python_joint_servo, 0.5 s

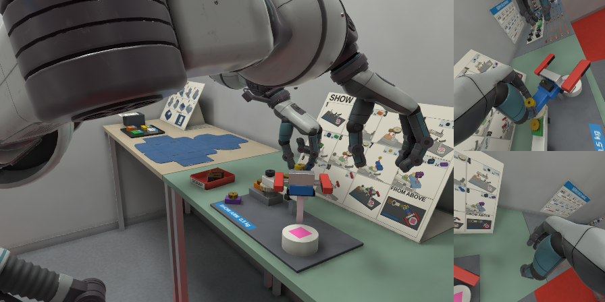R joints -18 118 62 108 72 -78 70, 772 -386 254, -2 -4 -100, 91 -41 0, 54, tips 21 21 153, 30 95 155, 5 95 155. L joints 145 27 -107 103 83 -46 35, 749 -105 158, 0 0 -100, -68 74 0, 9, tips 24 -38 152, 23 -81 154, 9 -54 87. Torso joints 283. Base. Camera 332 -915 458, 25 93 -28, 96 -26 -2
right.servo_j([-0.307, 2.059, 1.085, 1.891, 1.248, -1.360, 1.216])
right.gripper.move(0.054)
right.move_thumb(0.021, 0.021, 0.153)
right.move_index(0.030, 0.095, 0.155)
right.move_middle(0.005, 0.095, 0.155)
left.servo_j([2.524, 0.468, -1.875, 1.803, 1.454, -0.797, 0.617])
left.gripper.move(0.009)
left.move_thumb(0.024, -0.038, 0.152)
left.move_index(0.023, -0.081, 0.154)
left.move_middle(0.009, -0.054, 0.087)
torso.move(0.283)
base.move(0.000, 0.000, 0.000)

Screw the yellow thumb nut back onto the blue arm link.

right.servo_j([-0.306, 2.057, 1.085, 1.893, 1.248, -1.361, 1.217])
right.move_middle(0.006, 0.095, 0.155)
left.servo_j([2.356, 0.478, -1.684, 1.631, 1.917, -0.899, -0.355])
left.gripper.move(0.000)
left.move_thumb(0.023, -0.059, 0.145)
left.move_index(0.027, -0.057, 0.147)
left.move_middle(0.009, -0.055, 0.080)
